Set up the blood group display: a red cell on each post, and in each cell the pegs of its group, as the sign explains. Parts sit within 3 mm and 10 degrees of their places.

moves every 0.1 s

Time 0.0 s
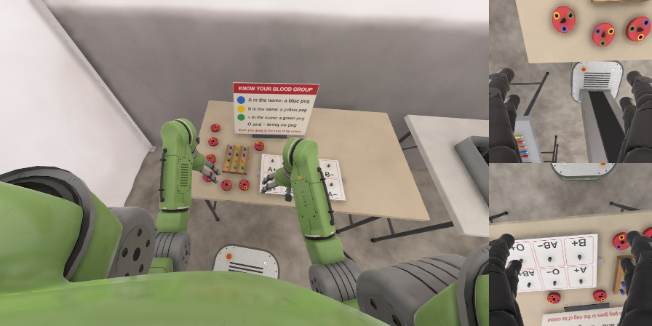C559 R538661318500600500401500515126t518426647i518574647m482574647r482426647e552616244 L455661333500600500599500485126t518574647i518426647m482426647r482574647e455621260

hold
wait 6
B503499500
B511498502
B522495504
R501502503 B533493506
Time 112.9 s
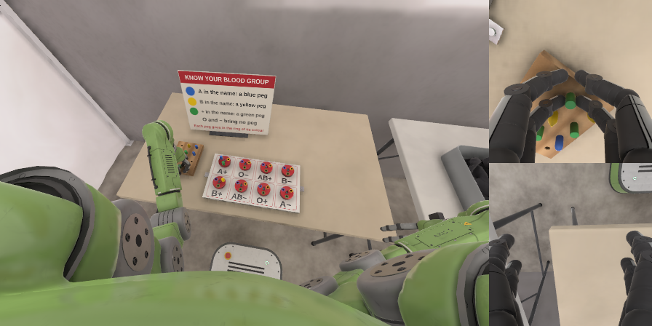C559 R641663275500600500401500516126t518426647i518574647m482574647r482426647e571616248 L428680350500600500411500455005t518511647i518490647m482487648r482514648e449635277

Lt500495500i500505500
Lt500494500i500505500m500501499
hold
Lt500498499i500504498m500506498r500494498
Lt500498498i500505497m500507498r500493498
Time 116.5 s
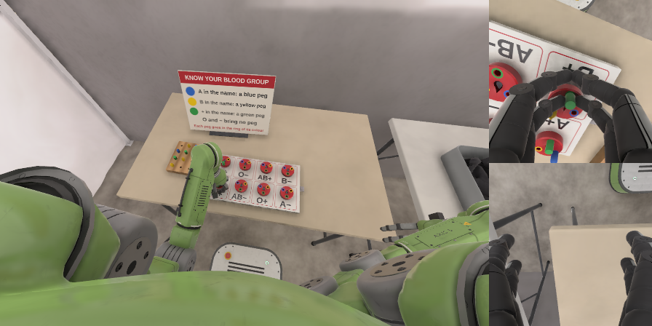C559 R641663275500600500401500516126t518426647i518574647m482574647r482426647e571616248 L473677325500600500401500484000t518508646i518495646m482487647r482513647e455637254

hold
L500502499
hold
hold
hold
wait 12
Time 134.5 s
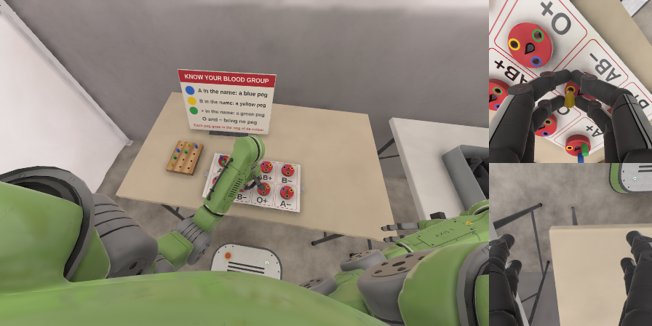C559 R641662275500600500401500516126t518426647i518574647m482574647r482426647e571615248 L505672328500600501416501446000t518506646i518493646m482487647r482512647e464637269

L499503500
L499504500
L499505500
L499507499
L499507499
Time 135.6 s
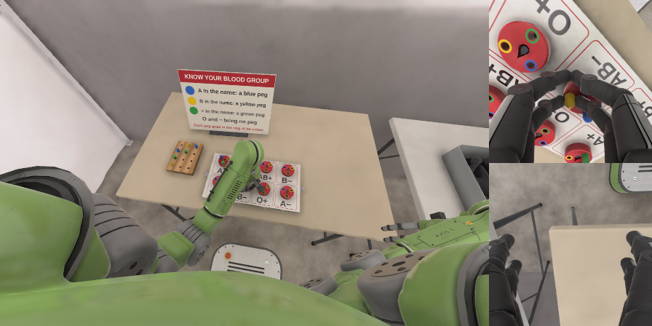C559 R641662275500600500401500516126t518426647i518574647m482574647r482426647e571615248 L505677328500600501416501446000t518506646i518493646m482487647r482512647e463639268

Lt500502500i500499500m500503499r500497499
Lt500509500i500491500m500498499r500503499
Lt500513501i500487501m500494500r500507500
Lt500511500i500488501m500494500r500507500
Lr500506500
Lr500503500
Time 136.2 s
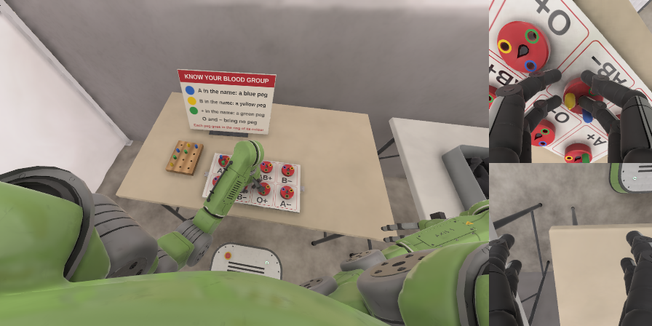C559 R641662275500600500401500516126t518426647i518574647m482574647r482426647e571615248 L505677328500600501416501446023t518520646i518481647m482481646r482519647e463639268

Lr500501500
L499498500
L499490500
L497480501
L487475510
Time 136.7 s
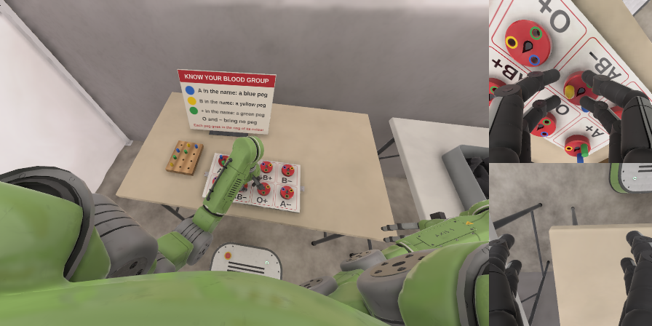C559 R641662275500600500401500516126t518426647i518574647m482574647r482426647e571615248 L504673329500600501416501446025t518520646i518480647m482480647r482520646e464637268

L474477521
L461485531
L452492539
L448497542
L447500543500500501500
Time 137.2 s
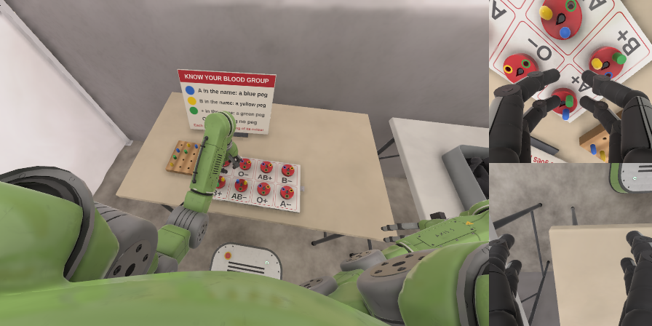C559 R641662275500600500401500516126t518426647i518574647m482574647r482426647e571615248 L483665345501600500416501446025t518520646i518480647m482480647r482520646e462631277

L448501543
L448500543
L447501542
L448502542
L454506538
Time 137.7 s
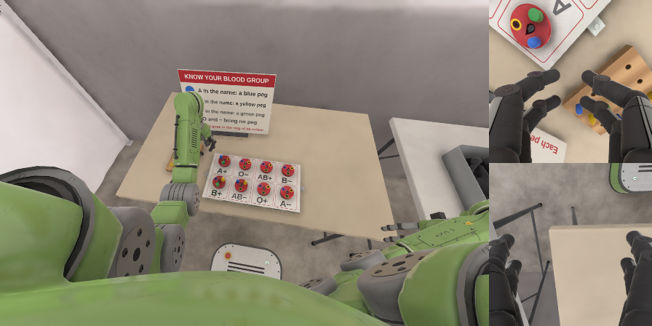C559 R641662275500600500401500516126t518426647i518574647m482574647r482426647e571615248 L453666370501600499416500446025t518520646i518480647m482480647r482520646e455627295

L462510531
L474514521
L485515512
L495511505
L499504501
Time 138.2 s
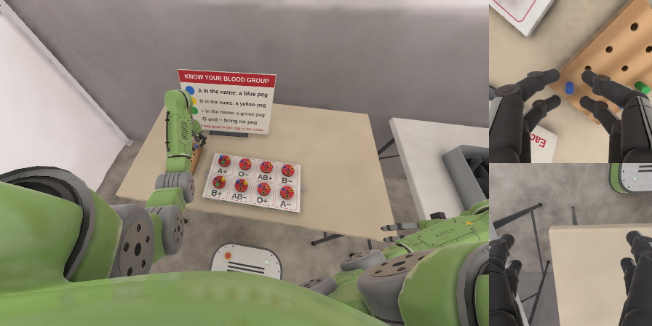C559 R641662275500600500401500516126t518426647i518574647m482574647r482426647e571615247 L443672378500600500416500446025t518520646i518480647m482480647r482520646e450625303

hold
hold
hold
L501507499
L501512498
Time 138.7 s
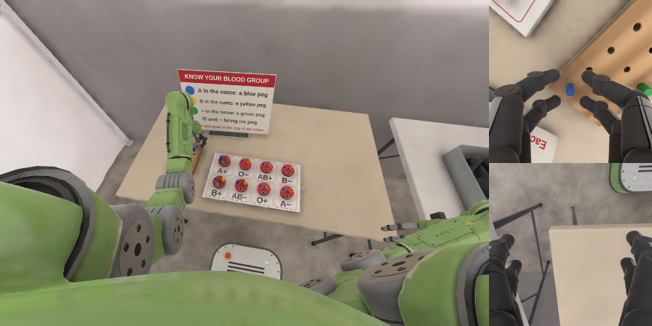C559 R641662275500600500401500516126t518426647i518574647m482574647r482426647e571615248 L443673378500600500416500446025t518520646i518480647m482480647r482520646e451626303

L500514498
L500512499
L500510499
L500508500
hold
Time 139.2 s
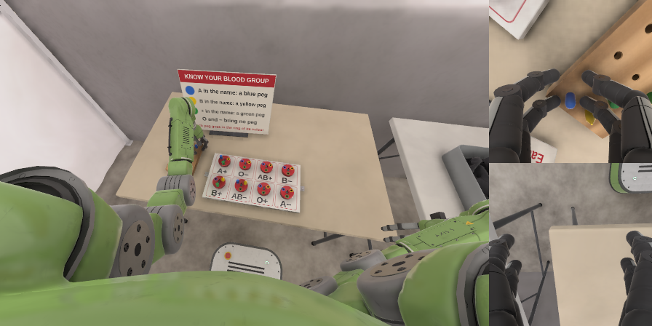C559 R641662275500600500401500516126t518426647i518574647m482574647r482426647e571615248 L444679378500600500416500446025t518520646i518480647m482480647r482520646e451627302

L500502499
L500500499
hold
Lt500498500i500504499m500503500r500498500
Lt500496500i500506499m500505500r500495500
hold
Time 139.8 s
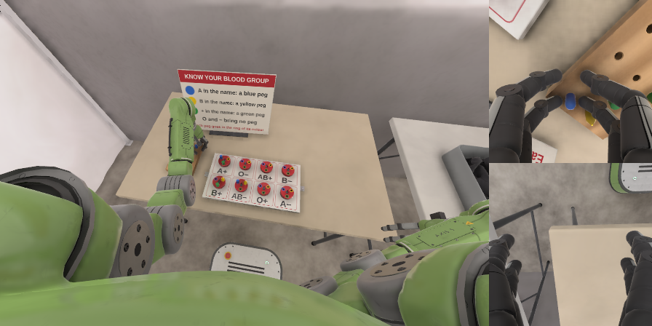C559 R641662275500600500401500516126t518426647i518574647m482574647r482426647e571615248 L444679378500600500416500446018t518517646i518483646m482483647r482518647e451627301

Lt500496500i500505500m500505500r500495500
Lt500496500i500504500m500505500r500495500
Lt500496500i500504500m500505500r500495500
Lt500496500i500505500m500502500r500498500
Lt500496500i500504500m500500499r500500499
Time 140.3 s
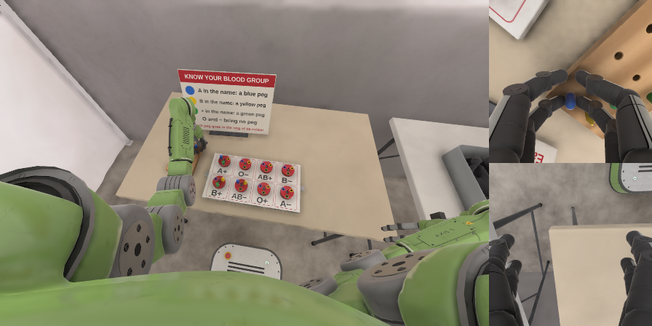C559 R641662275500600500401500516126t518426647i518574647m482574647r482426647e571615248 L444679378500600500416500446006t518511646i518490646m482487647r482514647e451627302

Lt500496500i500504500m500500499r500500499
Lt500496500i500505500
Lt500496500
Lt500496500i500504500
Lt500499499i500503498m500504499r500496499
Lt500498498i500505497m500505498r500495498
hold
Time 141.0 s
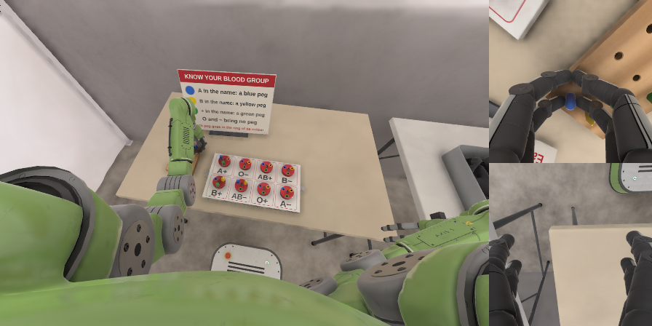C559 R641662275500600500401500516126t518426647i518574647m482574647r482426647e571615248 L444679378500600500416500446000t518507646i518494646m482487646r482514646e451627302

L499496499t500497499i500505498m500506498r500494498
L499491499r500495499
L500486500
L501483499
L507475497
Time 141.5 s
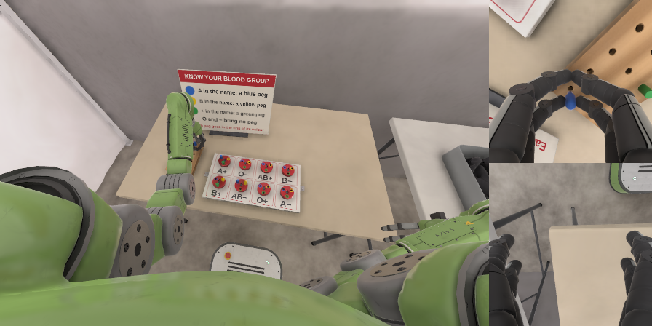C559 R641662275500600500401500516126t518426647i518574647m482574647r482426647e571615247 L444673377500600500416500446000t518507646i518494646m482488646r482514647e451626302

L516470494
L534473488500501500500
L551482483500502500500
L560491480499502500500
L563497479499502500500
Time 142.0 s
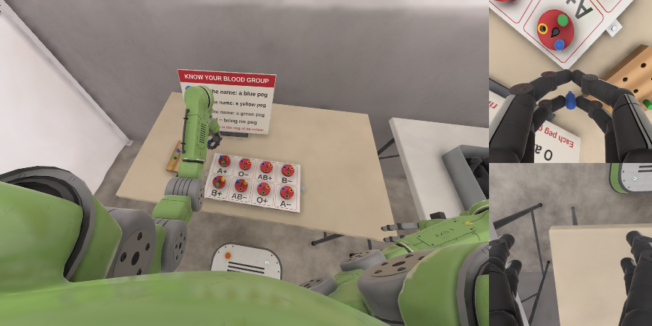C559 R641662275500600500401500516126t518426647i518574647m482574647r482426647e571615248 L467662370500600501415500448000t518507646i518494646m482488646r482514647e458625298

L564500479499503499500
L564500479500503499500
L564500479500502499500
L563501479499502499500
L563502479500503499500
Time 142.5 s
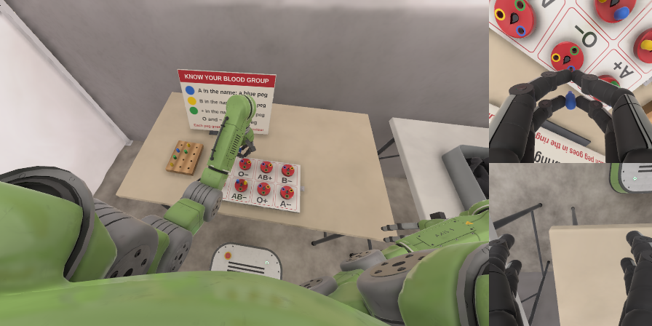C559 R641662275500600500401500516126t518426647i518574647m482574647r482426647e571615248 L498662361500600500413500452000t518507646i518494646m482488646r482514647e471626294

L561505480500503499500i500504498
L553511482
L543517486500501499500
L527521491500501499500
L512520495
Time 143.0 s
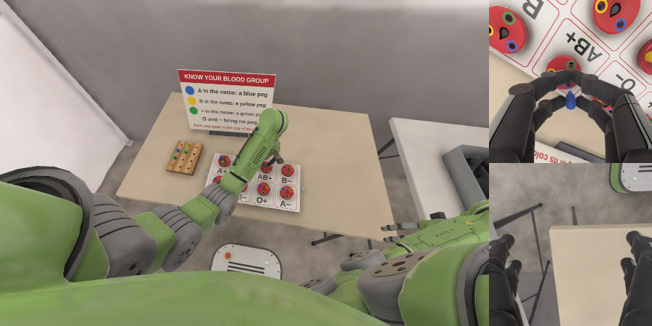C559 R641662275500600500401500516126t518426647i518574647m482574647r482426647e571615248 L524670353499600500411500455000t518507646i518494646m482488646r482514647e481628292

L503513498
Lt500498499
hold
hold
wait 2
L499501500
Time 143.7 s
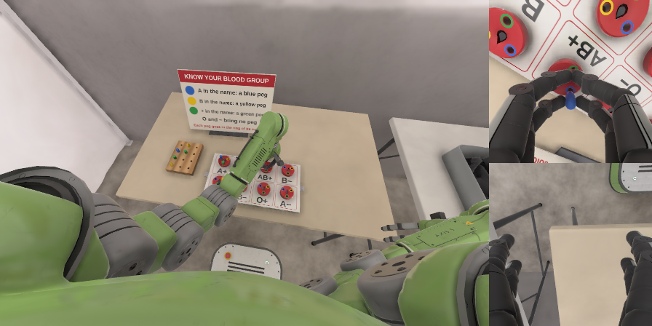C559 R641662275500600500401500516126t518426647i518574647m482574647r482426647e571615248 L525672352500600500411500455000t518507646i518494646m482488646r482514647e481629292

L499503500
L499505500
L499506499
L499507499
L500507499
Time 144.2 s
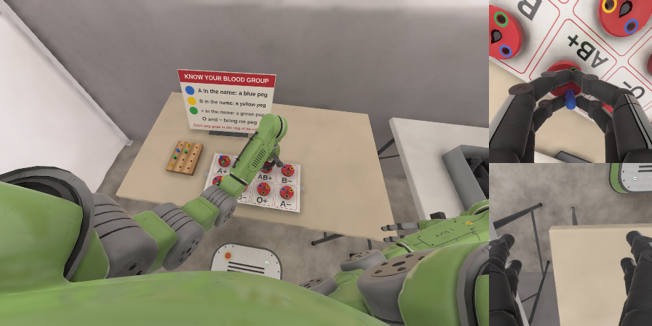C559 R641662275500600500401500516126t518426647i518574647m482574647r482426647e571615248 L525675353500600500411500455000t518507646i518494646m482488646r482514647e481630292

L500507499
L499507500
hold
hold
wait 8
Lt500499499i500502499m500504499
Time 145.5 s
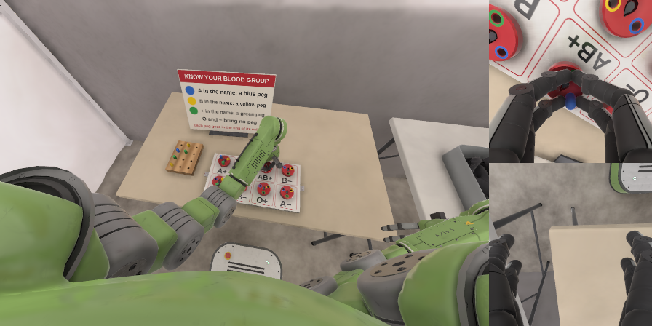C559 R641662275500600500401500516126t518426647i518574647m482574647r482426647e571615248 L525677353500600500411500455000t518507646i518494646m482488646r482513647e481630291

Lt500505500i500496500m500500499r500499499
Lt500511500i500488501m500495500r500504500
Lt500513501i500485501m500493500r500507500
Lm500493501
Lt500504500m500496500
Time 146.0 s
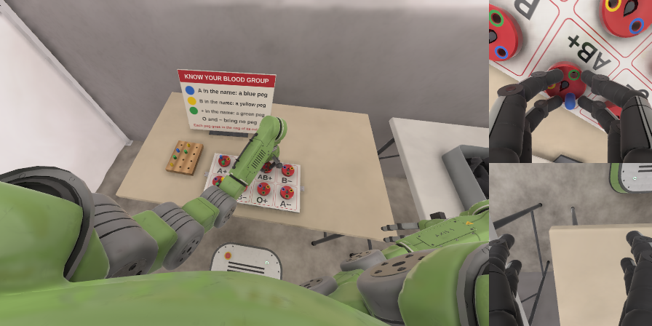C559 R641662275500600500401500516126t518426647i518574647m482574647r482426647e571615248 L525677353500600500411500455022t518520647i518482647m482481646r482519646e481630291

Li500495500
Lt500499500i500497500
L500496499
L500487499
L494479500i500501500
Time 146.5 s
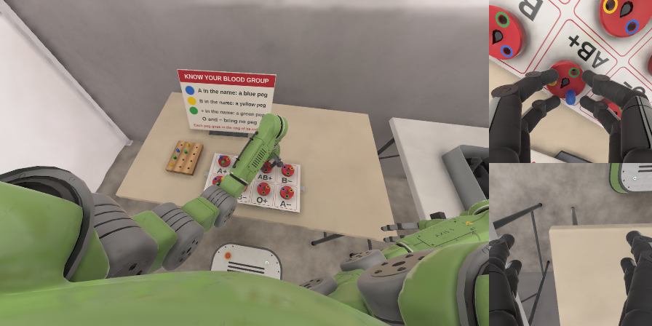C559 R641662275500600500401500516126t518426647i518574647m482574647r482426647e571615248 L525673353500600500411501455026t518520647i518478647m482480646r482520647e481630291

L482476502i500502500
L468478505
L453485509
L444493510
L440498511
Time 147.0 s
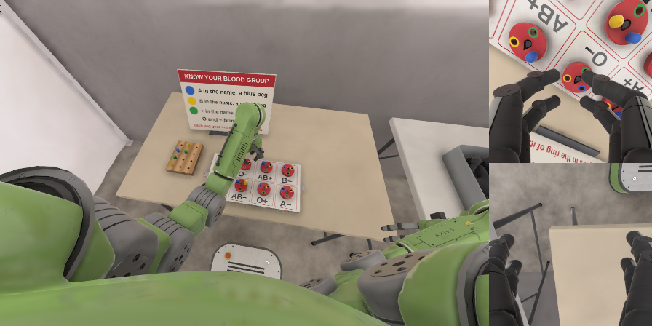C559 R641662275500600500401500516126t518426647i518574647m482574647r482426647e571615248 L503665356501600501411501455024t518520647i518480646m482480646r482520647e473629291

L439500511
L438501511
L439501510
L439501510
L439500511
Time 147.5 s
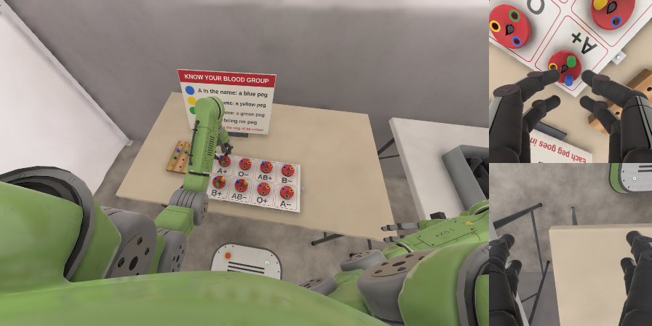C559 R641662275500600500401500516126t518426647i518574647m482574647r482426647e571615248 L471665362501600500411501455024t518520647i518480646m482480646r482520647e461629290

L439501511
L440501511
L441502511
L445504510
L453508508
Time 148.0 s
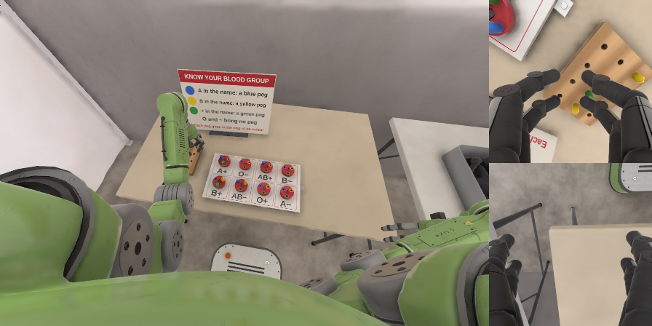C559 R641662275500600500401500516126t518426647i518574647m482574647r482426647e571615248 L440667368501600500411501455024t518520647i518480646m482480646r482520647e450628295

L465512506
L478515503
L489513501
L496507500
hold
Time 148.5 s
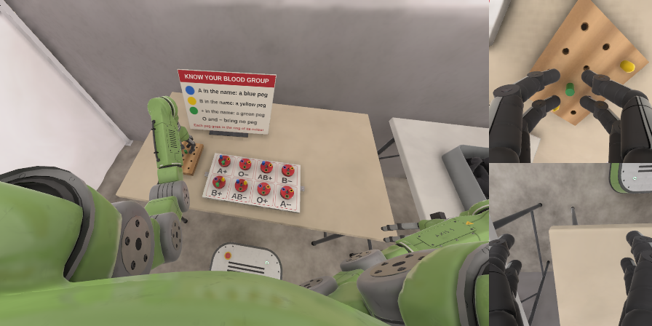C559 R641662275500600500401500516126t518426647i518574647m482574647r482426647e571615248 L431672369501600500411501455024t518520647i518480646m482480646r482520647e446629296

hold
hold
hold
L500506500
L500512500
L500513499
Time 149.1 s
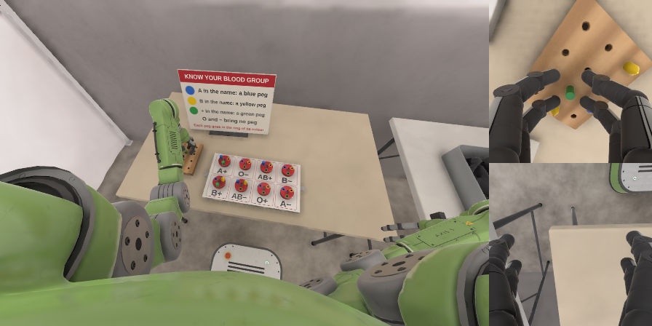C559 R641662275500600500401500516126t518426647i518574647m482574647r482426647e571615248 L432675369500600500411500455024t518520647i518480646m482480646r482520647e447629296

L500512499
L500510499
L500509499
hold
hold
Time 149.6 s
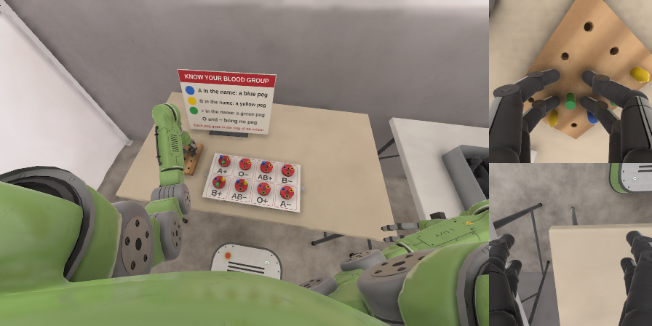C559 R641662275500600500401500516126t518426647i518574647m482574647r482426647e571615248 L432679369500600500411500455024t518520647i518480646m482480646r482520647e447631295

hold
Lt500495500i500505500m500504500r500495500
hold
Lt500495500i500505500r500495500
Lt500495500i500505500m500504500r500495500
Lt500495500i500505500m500504500r500495500
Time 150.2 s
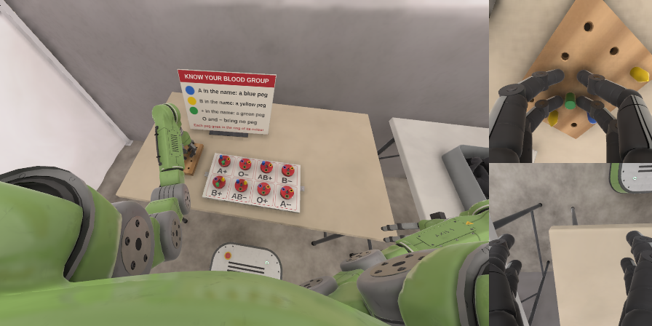C559 R641662275500600500401500516126t518426647i518574647m482574647r482426647e571615248 L432679369500600500411501455012t518514647i518485647m482484646r482515647e447631295

Lt500495500i500505500m500504500r500495500
Lt500495500i500505500m500504500r500499500
Lt500495500i500505500m500499500
Lt500495500i500505500r500500499
Lt500499500i500501500m500502500r500497499
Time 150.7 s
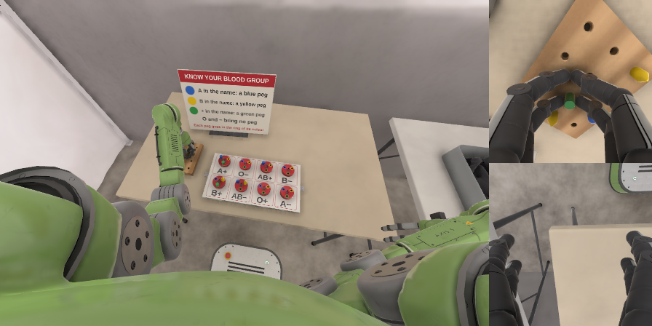C559 R641662275500600500401500516126t518426647i518574647m482574647r482426647e571615248 L432679369500600500411501455000t518507647i518492647m482485647r482514647e447631295

L500499499t500497498i500505497m500508498r500492497
L500494499t500493496i500511494m500514495r500487495
L499489500t500490494i500516492m500518492r500482492
L499485500t500496498i500506497m500508497r500492497
L503479498t500499499i500503499m500505498r500495498
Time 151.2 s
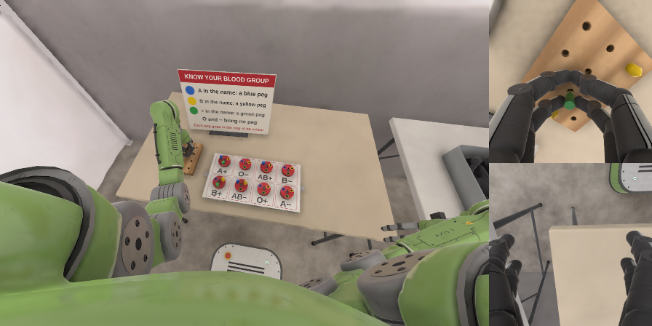C559 R641662275500600500401500516126t518426647i518574647m482574647r482426647e571615248 L432675369500600500411501455000t518505646i518494646m482487646r482512646e447630296

L511471496i500502499
L525470493
L544477488t500498499
L557487484
L563495483
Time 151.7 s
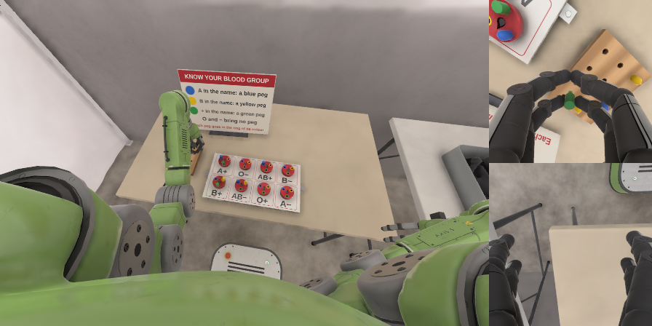C559 R641662275500600500401500516126t518426647i518574647m482574647r482426647e571615248 L449663365500600501411500455000t518506646i518493646m482486647r482512646e453627293

L565499482499500500500
L565500482
L565500482
L565501482
L565501482
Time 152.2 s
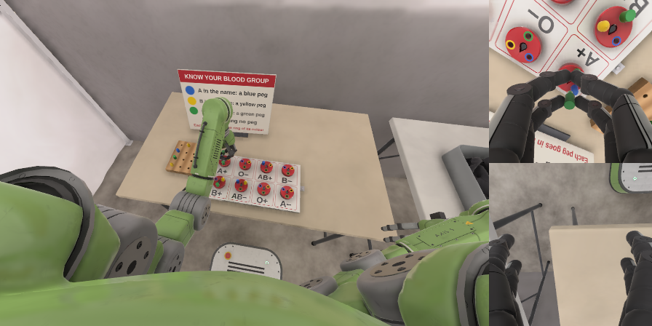C559 R641662275500600500401500516126t518426647i518574647m482574647r482426647e571615248 L483662356499600500411499455000t518506646i518493646m482486647r482512646e464628287

L565501482i500503499
L565502482
L564503482
L559507484
L550514486
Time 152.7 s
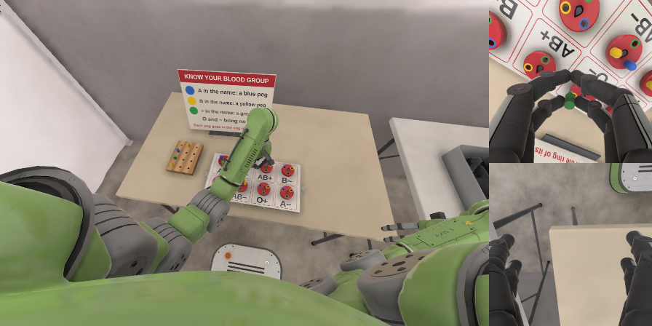C559 R641662275500600500401500516126t518426647i518574647m482574647r482426647e571615248 L514663348499600500411499455000t518506646i518493646m482487647r482512646e477628288

L536519490
L520521494
L508516497
L502508499
hold
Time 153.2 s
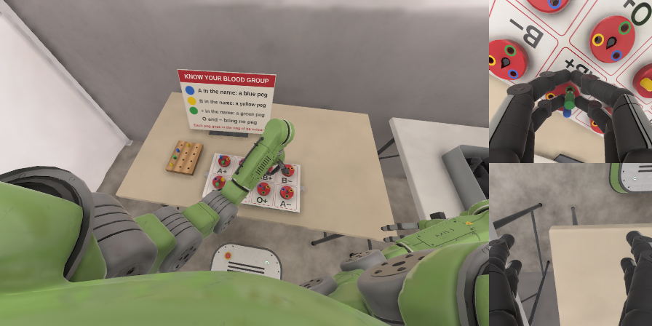C559 R641662275500600500401500516126t518426647i518574647m482574647r482426647e571615248 L528672344500600500411499455000t518506646i518493646m482487647r482512646e481631288

hold
hold
L499501500
L499503500
L499505500
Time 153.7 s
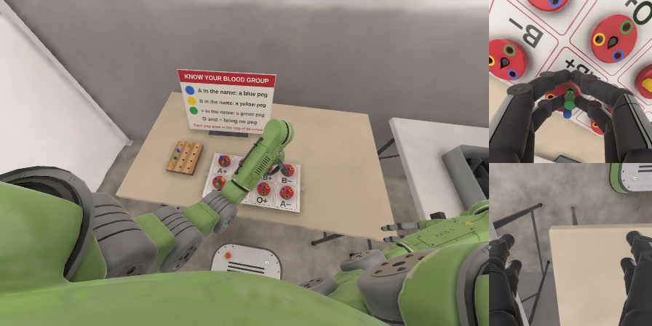C559 R641662275500600500401500516126t518426647i518574647m482574647r482426647e571615248 L528673345500600500411500455000t518506646i518493646m482487647r482512646e481632288

L499506500
L500506500
L499507499
L499507499
L499507499
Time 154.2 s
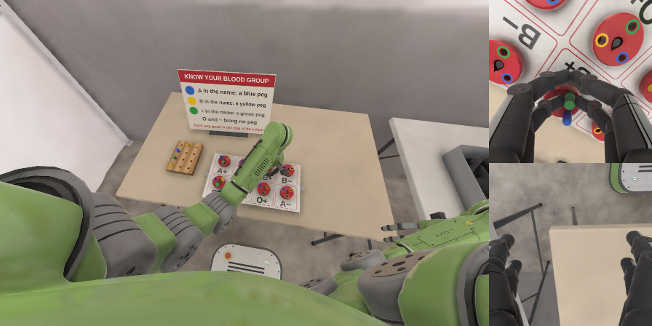C559 R641662275500600500401500516126t518426647i518574647m482574647r482426647e571615248 L528676345500600500411500455000t518506646i518493646m482487647r482512646e481632287

hold
hold
hold
Lr500494498
Lt501500500i500501499m500504499r500496499
Lt500506500i500495500m500499499r500501499
